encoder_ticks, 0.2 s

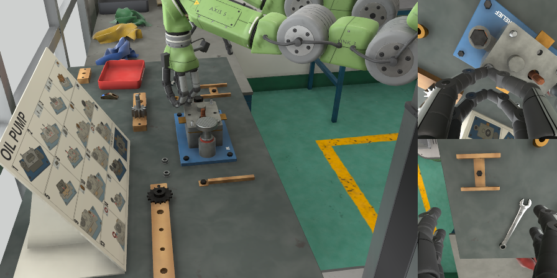R joints 33 -13 91 34 122 145 89, 445 -432 111, 0 0 -100, 100 1 0, 126, tips 18 -74 147, 18 74 146, -18 74 147, -18 -75 147. L joints -38 34 45 23 45 -127 25, 538 -153 91, 0 0 -100, -53 85 0, 0, tips 18 7 146, 18 -7 146, -18 -5 146, -18 5 145. Torso joints 825. Base. Camera 584 834 606, -10 -84 -54, -99 12 -2
2421,1897,3079,2437,3434,3702,3056,126,18,-74,147,18,74,146,-18,74,147,-18,-75,147,1621,2436,2559,2312,2564,599,2333,0,18,7,146,18,-7,146,-18,-5,146,-18,5,145,825,0,0,2048

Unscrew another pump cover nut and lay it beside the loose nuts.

2422,1897,3079,2438,3433,3704,3054,126,18,-74,146,18,74,147,-18,74,147,-18,-74,147,1620,2392,2642,2260,2551,619,2629,0,18,-14,135,18,22,128,-18,22,128,-18,-22,128,824,0,0,2048
